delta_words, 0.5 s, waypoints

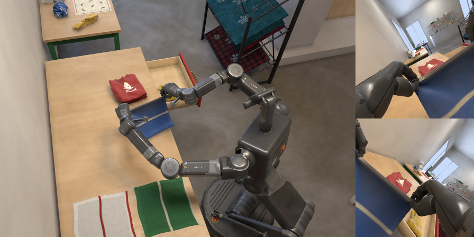R 2 1409 1281, -30 90 31, -63 -43 64, 0, tips 16 44 122, 22 56 125, 4 53 124, -13 51 122, -27 53 110. L -205 1423 1160, -3 84 54, 33 52 -79, 0, tips 15 -46 122, 20 -59 125, 4 -58 124, -12 -54 122, -28 -55 109. Base. Camera 2383, 5 78 62, 100 -6 0

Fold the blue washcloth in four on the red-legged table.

R right 25 up 47 near 42 tipright 1t501513494i499490496m500498499r500500500l500500500 L right 25 up 46 near 42 tipnear 1 cw 3 tipright 2t502487494i500513495m500502499r500500500l500500500 B500500500
